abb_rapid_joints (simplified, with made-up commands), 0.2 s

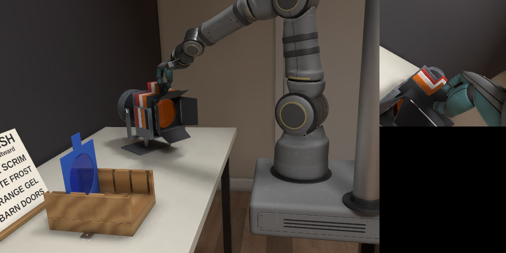R joints 26 -3 0 116 -43 16 46, 481 -228 238, 23 -23 -94, 77 -55 32, 10, tips 12 29 104, 17 51 105, 3 52 105. Torso joints 467. Base. Camera 117 882 413, 24 -94 -26, -97 -23 -6
MoveAbsJ [25.6,-3.1,0.1,116.1,-42.7,15.8,45.6], v10, fine, tool0;
g_MoveTo 10.0;
Set_thumb [11.8,28.8,103.9];
Set_index [17.2,51.0,105.2];
Set_middle [3.0,51.8,104.8];
Set_torso [467.5];
Set_base [0.0,0.0,0.0];

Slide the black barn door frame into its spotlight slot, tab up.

MoveAbsJ [24.9,-4.1,-0.5,115.3,-38.9,17.2,41.7], v30, fine, tool0;
Set_thumb [11.9,28.5,104.0];
Set_index [17.5,50.3,105.4];
Set_middle [3.0,51.7,105.2];
Set_base [0.1,-0.1,0.0];
